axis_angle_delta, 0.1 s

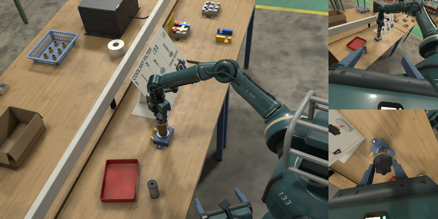R 548 -460 158, 0 1 -100, -70 72 0, 50. L 318 82 435, 28 -85 -44, -96 -29 -3, 110. Base. Camera 355 577 1390, 11 -66 -75, -99 -6 -9

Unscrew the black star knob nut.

right position: 0.0 0.0 0.0; rotation: 0.00 0.00 -1.00 5.3; gripper: 2.9
left position: 0.0 0.0 0.0
